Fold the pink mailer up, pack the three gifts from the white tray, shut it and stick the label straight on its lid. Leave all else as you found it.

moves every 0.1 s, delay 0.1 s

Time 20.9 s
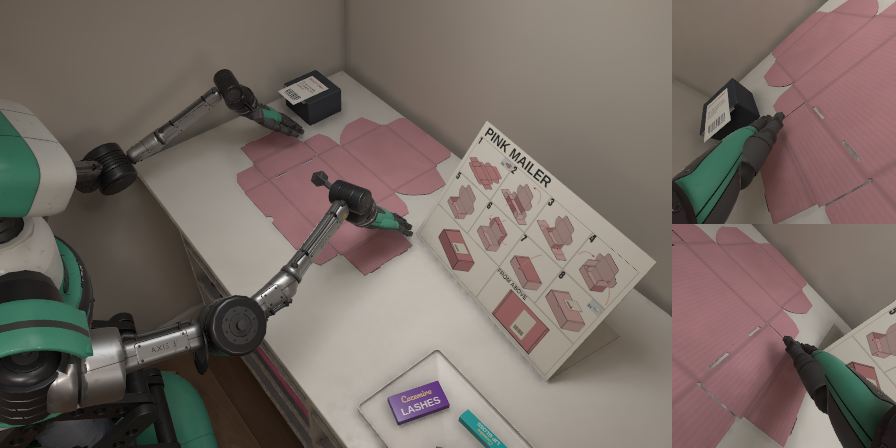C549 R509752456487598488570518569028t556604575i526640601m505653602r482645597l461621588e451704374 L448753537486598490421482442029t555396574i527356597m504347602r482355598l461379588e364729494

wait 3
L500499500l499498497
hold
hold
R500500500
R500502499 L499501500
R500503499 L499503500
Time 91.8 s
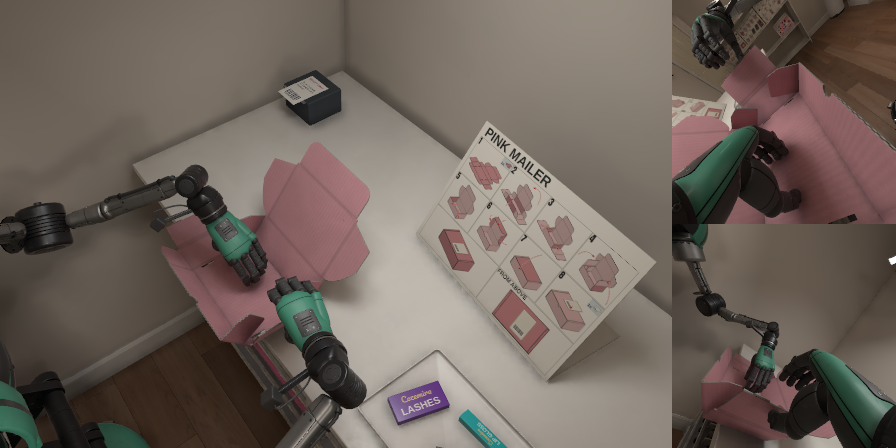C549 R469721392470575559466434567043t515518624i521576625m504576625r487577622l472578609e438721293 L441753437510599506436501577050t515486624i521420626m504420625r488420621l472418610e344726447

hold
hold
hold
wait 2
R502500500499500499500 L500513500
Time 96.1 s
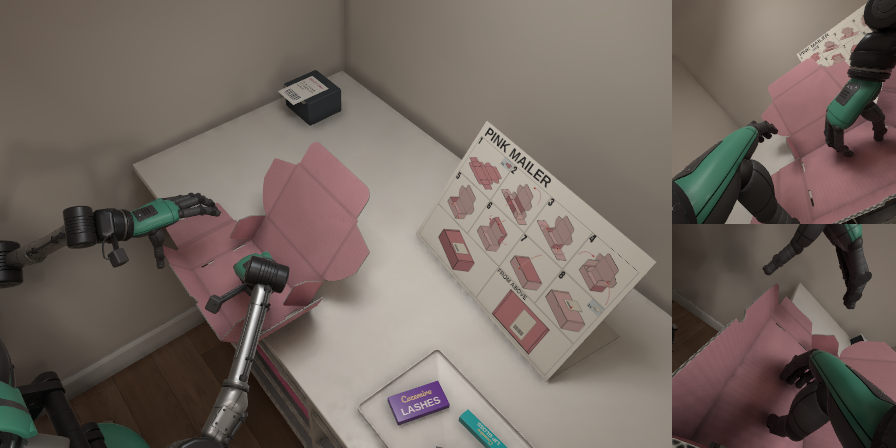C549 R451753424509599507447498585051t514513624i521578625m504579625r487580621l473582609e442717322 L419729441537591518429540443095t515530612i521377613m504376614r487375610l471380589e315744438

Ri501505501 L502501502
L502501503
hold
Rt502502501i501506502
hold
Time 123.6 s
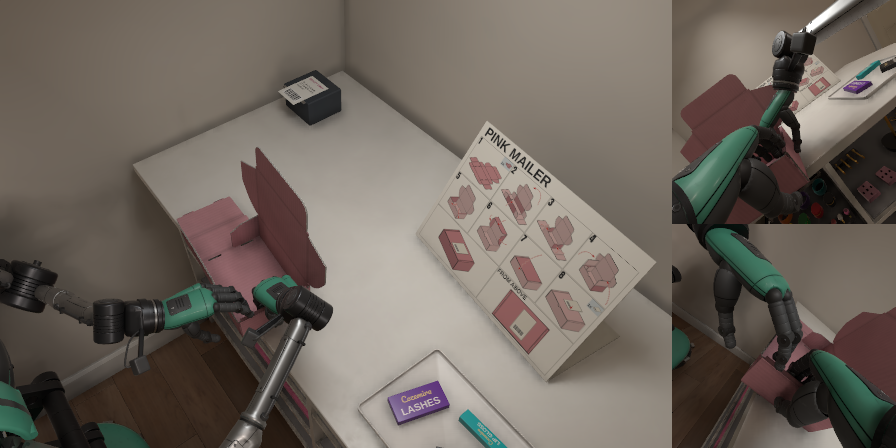C549 R460748407491599512442485580007t514537623i521559625m504558624r487560621l472557609e444716311 L442741397547587518422550462062t515490624i522408625m504416625r488415621l473414609e335746425

Rm500499500 L497487499i500518501
Rt501505499 L493483495i499516500
Rt500505499m500498500l500498500 L491483494
L492488495i500496500
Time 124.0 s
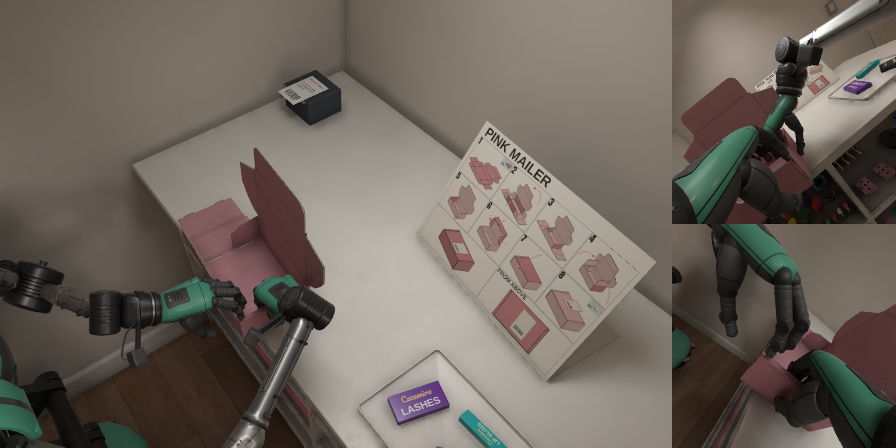C549 R460748408491599512442485580006t515538623i521559625m504559624r487560621l472557609e444716311 L440736396543589517420546461053t515490624i521426626m504416625r488415621l473414609e337745424

Li500491500
Ri499496499m500498499 L498498499i500491500
Rl501498499 Li500495500
hold
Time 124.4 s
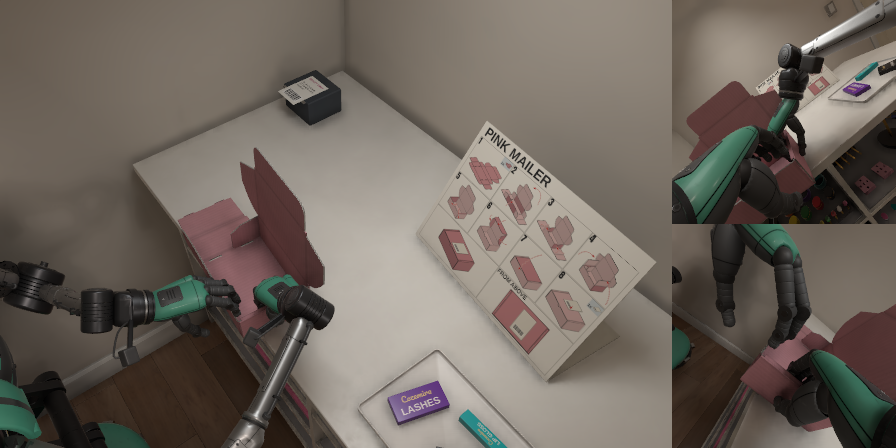C549 R460748408491599512442485580006t515537623i521559625m504558625r487560621l472556610e444716311 L439734395542589516420545461057t515490624i521418626m504416625r488415621l473414609e338745423

hold
Rt500506498
Rm500498499 L500500499
L499499499
L499499499
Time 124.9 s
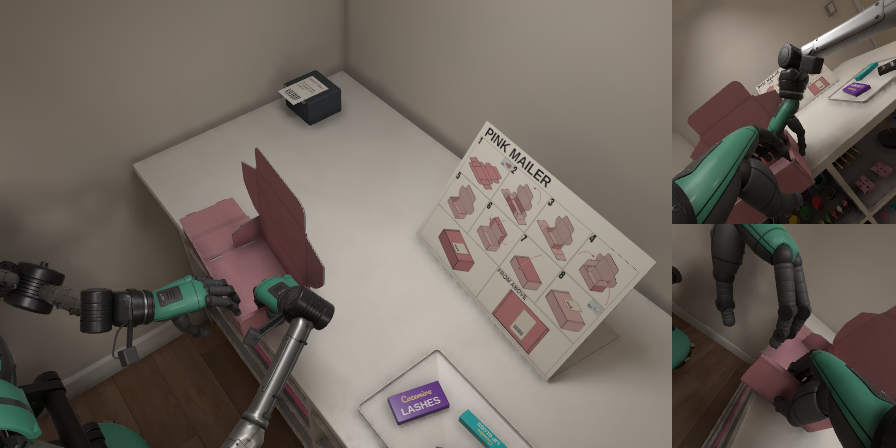C549 R460748408491599512442485580006t515538623i521559625m504558624r487560621l472556609e444716311 L438734395542589516420545461058t515490624i521417626m504416625r488415621l473414609e338745423

hold
hold
Rt500508498i500495499m500497499 L496499506500502500500
R500501500500499500500t500515495i500492498m500496498r500499500l500498500 L492498513500504501500
R499501500500498500500t500518494i500490497m500495498 L485496525500507502500e480496526
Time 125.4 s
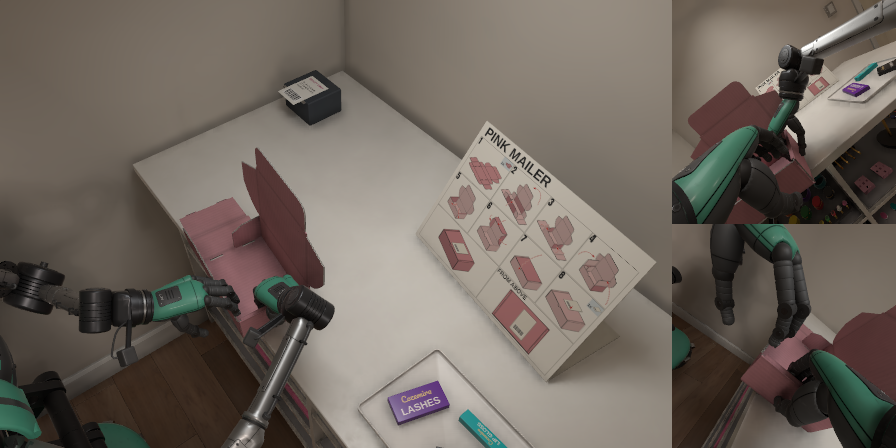C549 R460748407491599512442485580005t515538623i521559625m504558624r487560621l472556609e444716311 L437733397542589516419545463058t515490624i521417626m504416625r488415621l473414609e336745426

R499501500500496501500t500518493i499489496m501494497 L480494535500510503500
R499501500500496501500r500499500l501498499 L476493544500512503500
R498501499500496500500 L474493546500512503500
R498501499500496500500r500499500 L474493544500512503500
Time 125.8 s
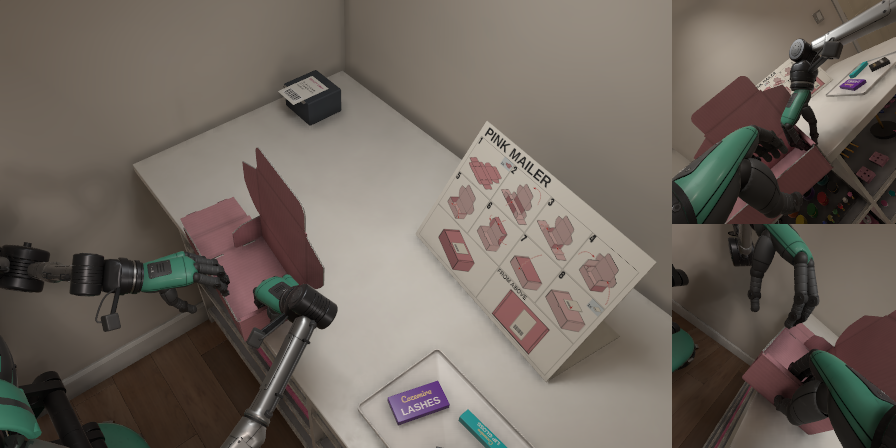C549 R460748407490599512438485577004t515539623i520559626m504557624r487559621l472555609e444716312 L431732409541591511414542473058t515490624i521417626m504416625r488415621l473414609e326743436

R498501499500496500500i500488496r500499500l500499500 L476493539500511504500
R499501500500496500500 L482494530500508503500
L489496519500505502500
L495499509500503501500
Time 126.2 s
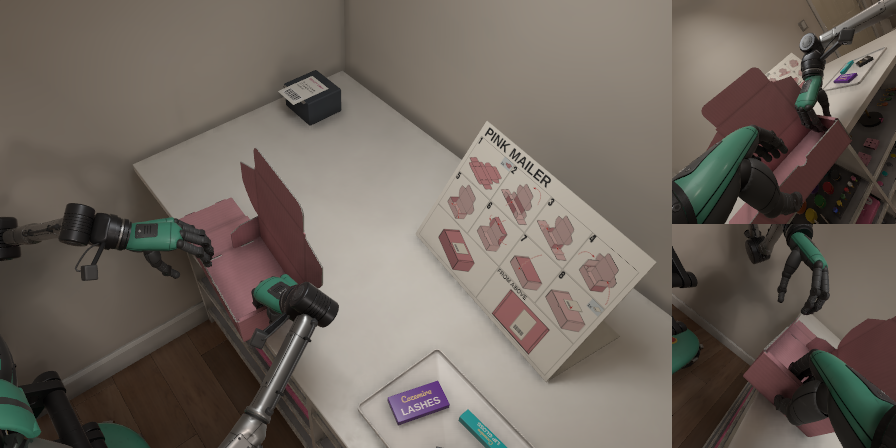C549 R459748407490599511435485574004t515539623i520559626m505557624r487557621l472554609e444716313 L421729425538592505409539487058t515490624i521417626m504416625r488415621l473414609e311735449

Rr500499500l501500500
hold
L500500500
L500500501
L500502503499499502500
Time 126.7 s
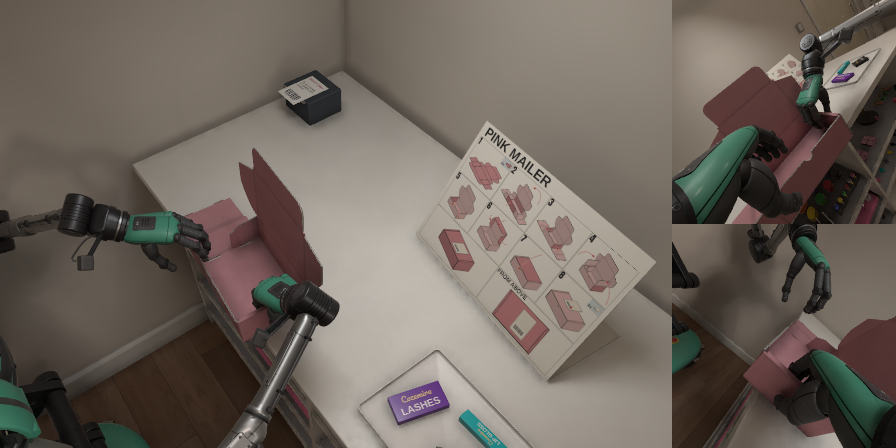C549 R459748407489599511434485574004t515539623i521559626m505557624r487556621l472554609e444716314 L420729427537593504408538489058t515490624i521417626m504416625r488415621l473414609e308734451

L500504507499498506500
L500508512498496510500
L500511517498495513500
L500516516498495514500
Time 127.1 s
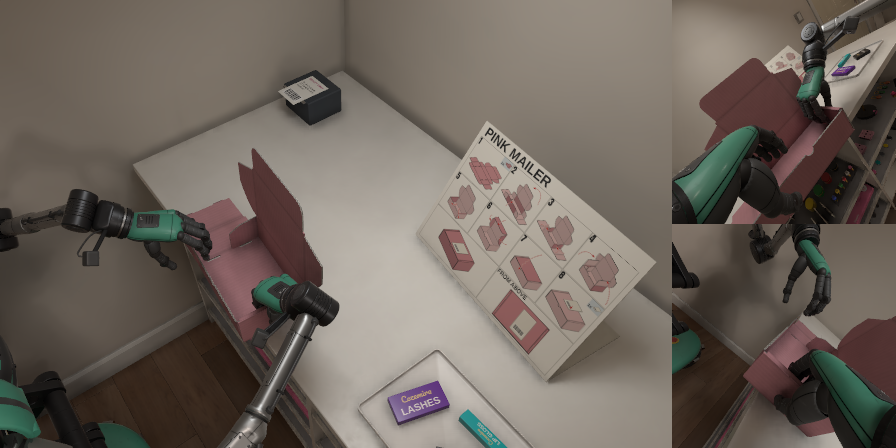C549 R459748407489599511434485574004t515539623i521559626m505557624r487556621l472554609e444716314 L419732431528596504405528485058t515490624i521417626m504416625r488415621l473414609e312732452

L500520513498496512500
L498522507499498507500
L495521502
L490515497500500501500
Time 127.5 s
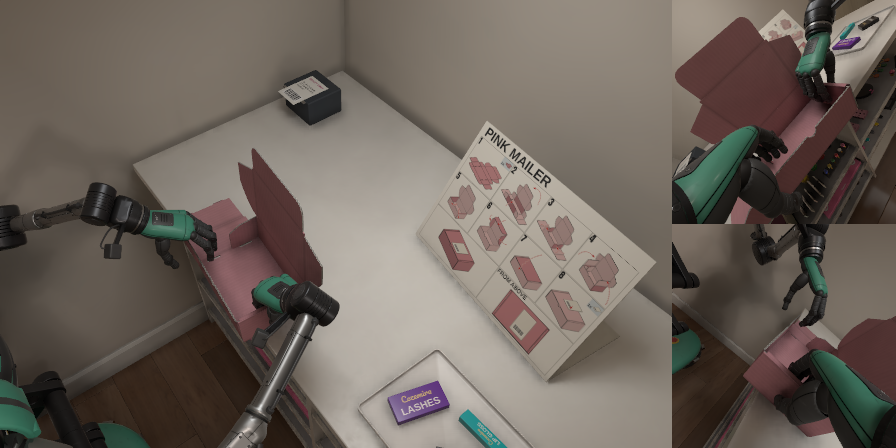C549 R459749407489599511434485573004t515539623i521559626m505557624r487556621l472554609e444716314 L419739435514599503403515480058t515490624i521417626m504416625r488415621l473414609e314732452

L488507495
L489502494
L491501495
Rm500493497r500498500 L494500497i500501499
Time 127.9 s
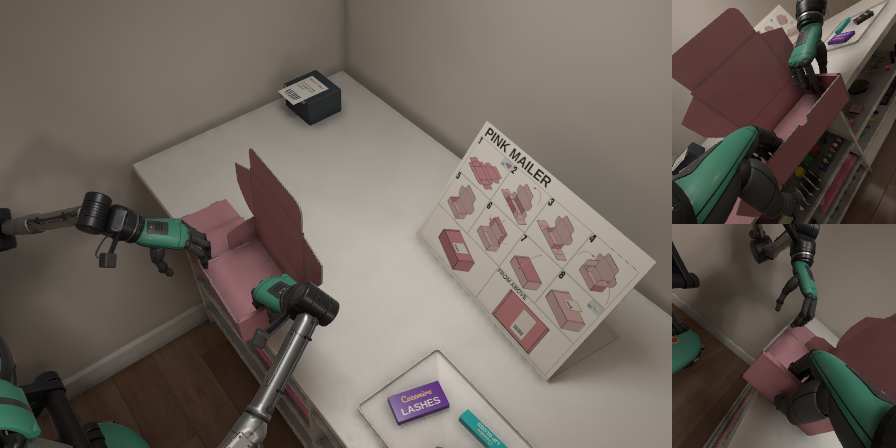C549 R459748407489599511434485573004t515539623i521559626m505558624r487557621l472555609e444716314 L414743433514599503403514480059t515490624i521415626m504416625r488415621l473414609e308733451

L497500499
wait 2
Li500502500
hold
Rt499516493r501497499 Li500503500
hold
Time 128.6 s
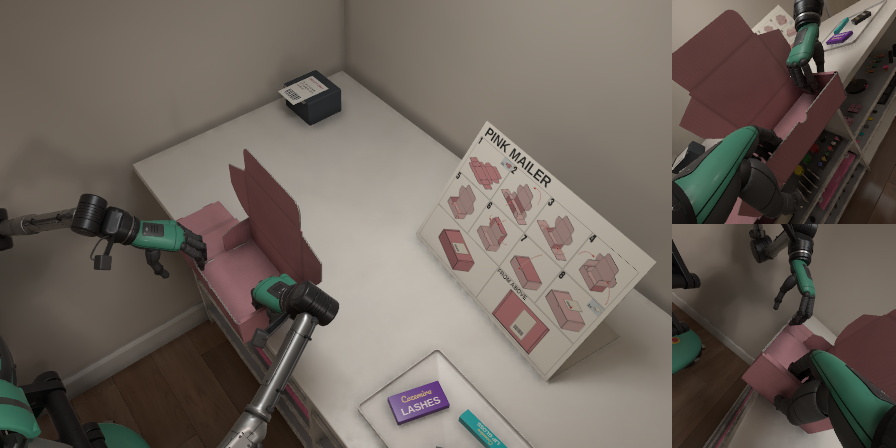C549 R459748407489599511433485573004t515539623i521559626m504557624r487556621l472555609e444716314 L413744433514599503403514480059t515490624i521415625m504416625r488415621l473414609e307733451

R500500499t499513495i500492497m500495498r500498499 Li500503501
Rt500505498i500497499m500499499r500499500l500499500
Rt501500500i500501500m500501500r500501500l500501500
R501499500t500499500i500502500m500502500r500502500l500502500 L499499500
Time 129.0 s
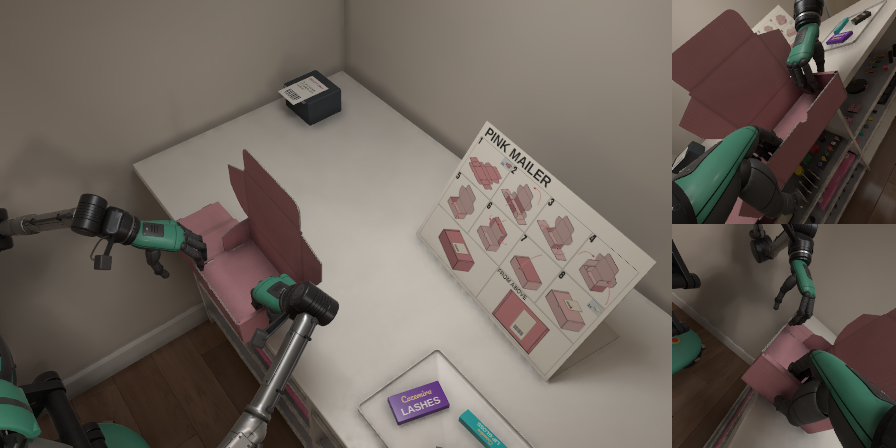C549 R459748407489599511434485573005t515538623i521559626m504558624r487556622l472556610e444716314 L413744433514599502403514480058t515490624i521417626m504416625r488415621l473414609e307733451

Rt500498500i500502500m500502500r500503500l500502500
R500499500t500498500i500503500m500503500r500503500l500503500
Rt500497500i500503500m500503500r500504500l500503500
Rl500503500
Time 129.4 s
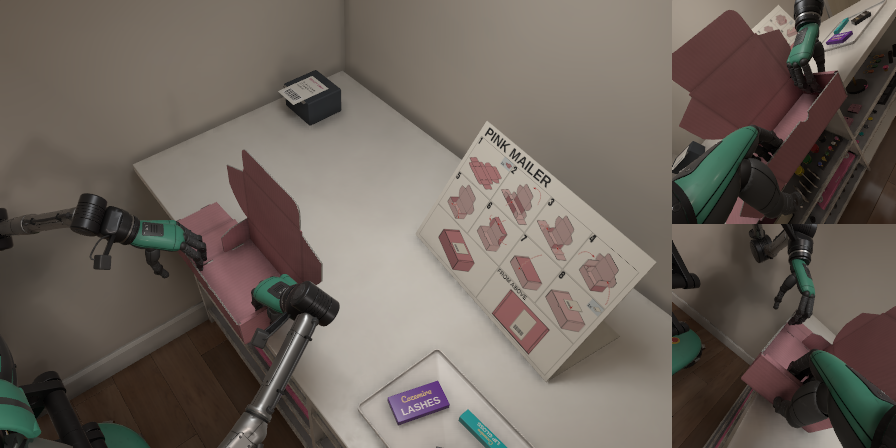C549 R459748407489599511434485573010t515536623i521562626m504560624r487559622l472558610e444715314 L413743433514599502403514480058t515490624i521417626m504416625r488415621l473414609e307733451

Rt500497501r500504500l500507500 Li499500499
Rt500497501m500501501
Rt500495501i500502500m500503501r500504500l500506500 Li500499500
Rt500495500i500503500m500504501r500503500l500504500
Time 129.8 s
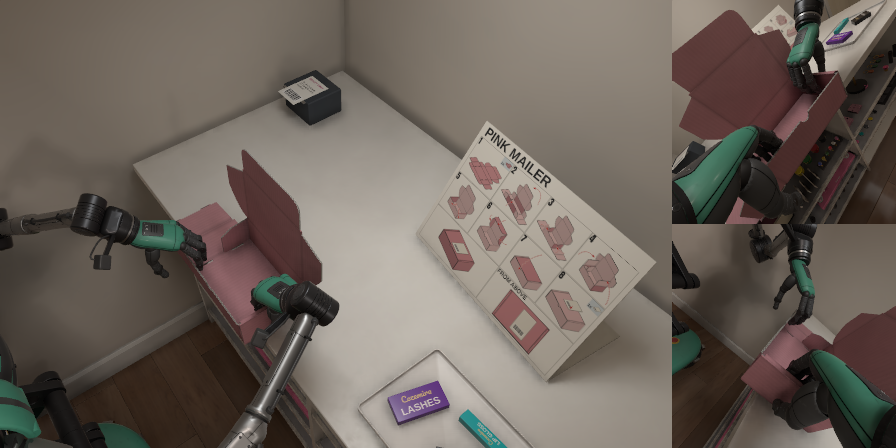C549 R459748407489599511434485573016t515532624i521564626m504563625r487563621l472565610e444715314 L413743433514599502403514480057t515490624i520417625m504416625r488415621l473414609e307733451

R500499500m500503500
hold
Rt500498500m500501500r500502500l500502500
R499496500500502500500m500501500 L502497500500498500500
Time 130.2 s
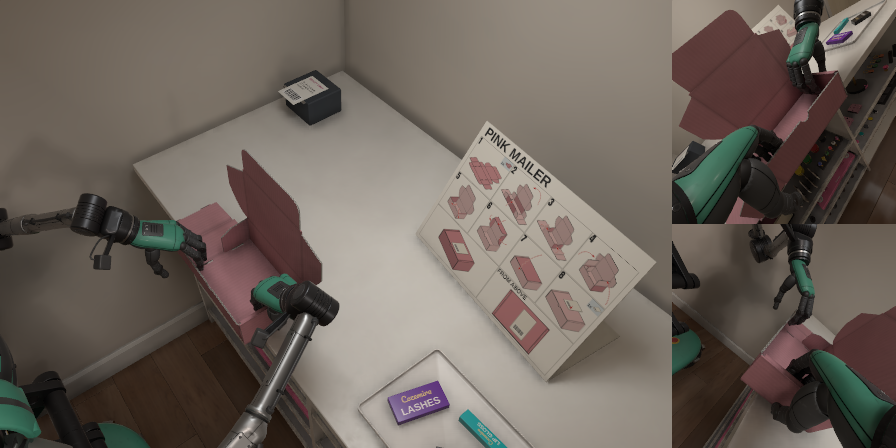C549 R459748407489599511434485573023t515528624i521567626m504566625r487566622l472568610e444715314 L413743433514599502403514480058t515490624i521416626m504416625r488415621l473414609e307733451

R499492501500505500500r500501500 L503493501500496500500
R499486501500510499500 L503485502500496499500
R498481501500513500500t501498500i500502500m500502500r500502500l500502500 L501477504500498498500
R499475500502511501500 L497476506500503496500e496491509
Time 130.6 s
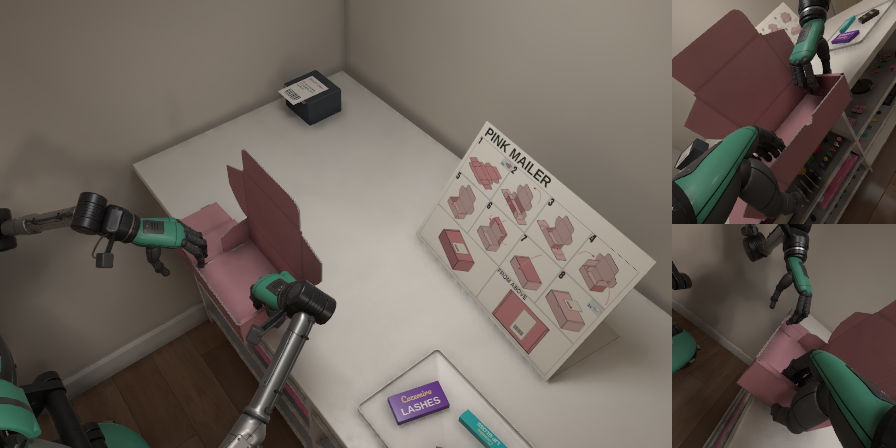C549 R459745407490599512439485578025t514527624i521567626m504567625r487568622l472570610e444715312 L414741433514599503404514476058t515490624i521416626m504416625r488415621l473414609e310733451

R498472501504507501500i500502500m500502500 L493481508500508494500
R497474505503504499500t500496500i500504500m500504500r500504500l500504500 L491489510500512491500
R494480512500501497500t500498500i500502500m500502500r500502500l500502500 L491495510500515489500
R491489519497500494500t500493500i500506500m500506500r500506500l500506500 L491498510499516488500
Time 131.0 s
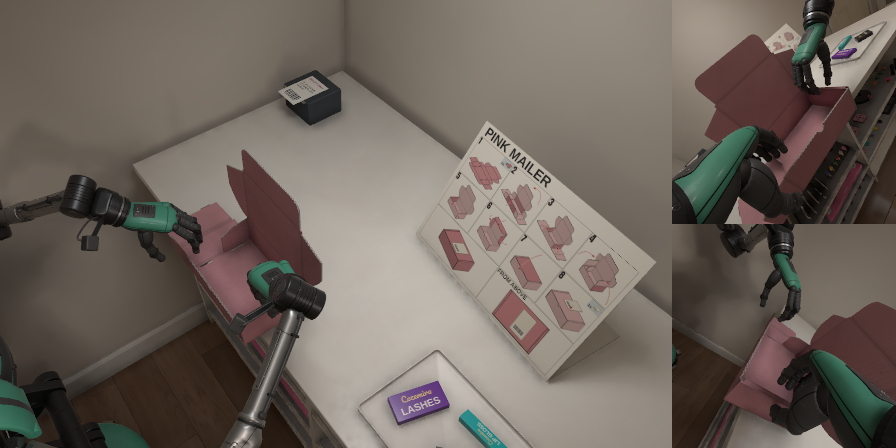C549 R458735408492598516449482584030t515524624i521569626m504570625r487570622l472572610e445713308 L412733437522598501404522485058t515490624i521416626m504416625r488415621l473414609e304729455

R489495524495500492500t500498500i500502500m500502500r500501500l500501500 L491499511499516487500
R488500525494500491500t500493500i500507499m500507500r500506500l500506500 L490499512499516487500
R488506523495501491500t500499500i500502499m500501500r500501500l500501500 L490498512499516488500
R489517520496501493500t500494500i500506500m500506500r500506500l500506500 L491498511499516488500
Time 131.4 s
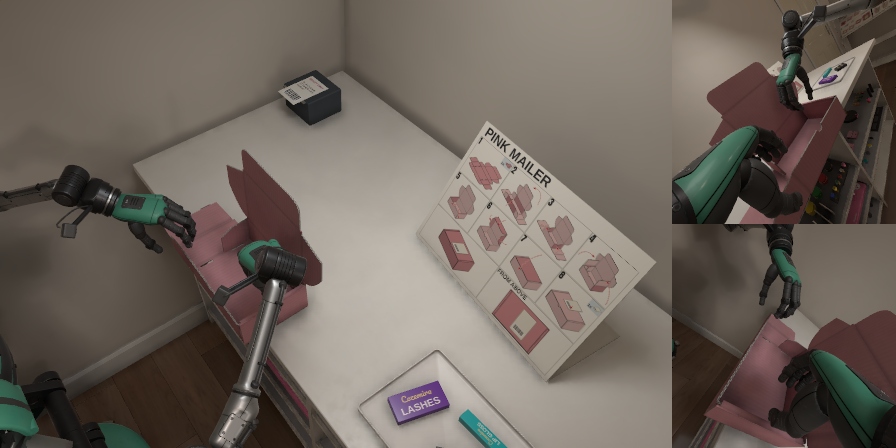C549 R454732418503600509447494585042t515518624i521575625m504576625r487576622l473578610e446710319 L408732441540591492409541510058t515490624i521416626m504416625r488415621l473414609e285720455

R491528516498500496500 L492499511499516488500i500499500r500501500
R493535511 L492504511498514487500i500501500m500501500
R496536506m500501500e495511500 L493508511497511485500t500498500i500502500m500502500r500502500l500502500
R498531502 L494514509495506484500t500494500m500501500
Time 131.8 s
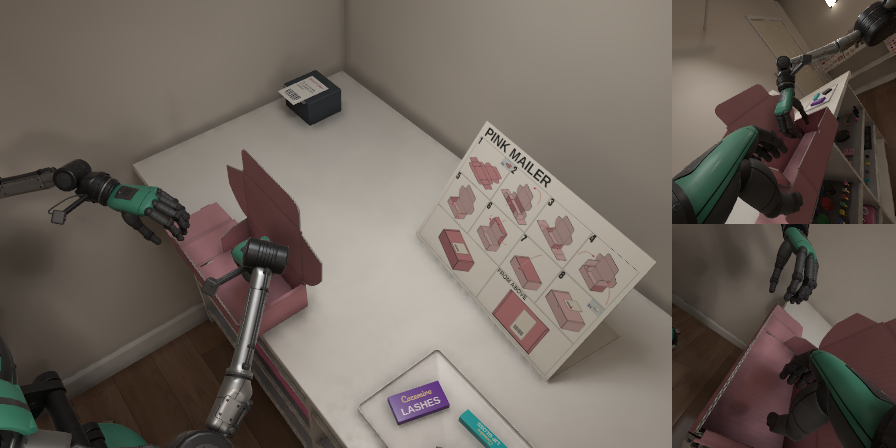C549 R451744424508600506447499585051t515514624i521580626m504580625r487580622l473582610e444714323 L405733446553583481422556526058t515490624i521417626m504417625r488416621l473414609e279722452

R500525500 L495517507495502483500t500498500m500502500r500502500l500501500
R500519499 L497516504495497485500t500497500i500502500r500502500l500501500
R500516499 L500514501496493487500t501490499i500506499m500504499
R500514499i500501500 L502509500498492491500t500498500i500501500m500501500
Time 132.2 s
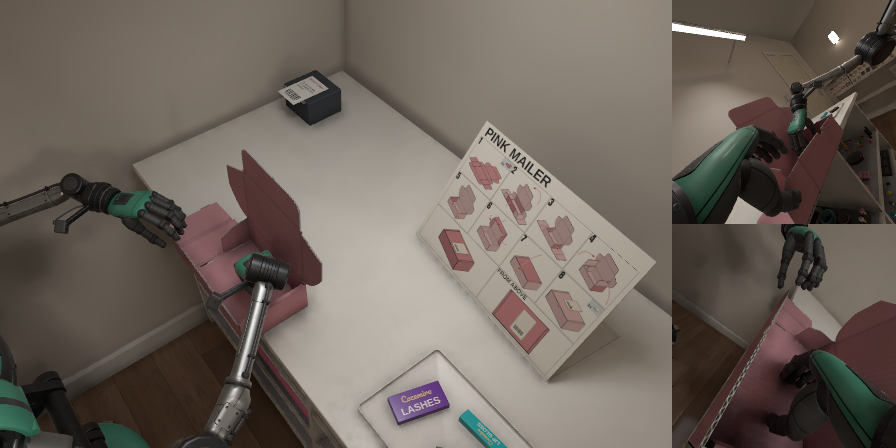C549 R450753425508599507448498585051t515514624i521579625m504580625r487580622l473582610e443717322 L404738448570567476437574522052t515486624i521419626m504419625r488418621l473416609e279736436

R501515499 L503506500499493495500t500502500
R501516499 L503503501499496498500i500498500
hold
Ri501503501
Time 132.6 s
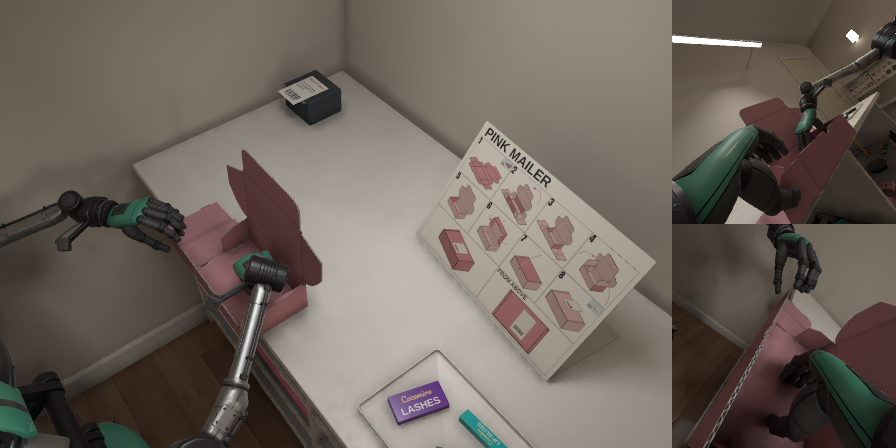C549 R450753425508599508448498585051t514513624i521578625m504580625r487580622l473582610e442717322 L405740448577561480441579516050t515485624i521420626m504420625r488419621l473417609e279739431

Rt501502501
Ri501504501
hold
Ri501505501 L502501502
Rt501502500 L503501503
hold
